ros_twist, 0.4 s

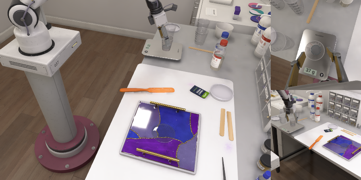R 593 327 86, 31 17 -94, 49 -87 0, 80. Camera 737 -727 721, -20 69 -70, 96 30 2

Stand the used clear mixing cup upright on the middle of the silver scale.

twist: {linear: {x: -0.037, y: -0.019, z: 0.137}, angular: {x: 0.00, y: 0.00, z: 0.00}}
gripper: {position: 0.080}
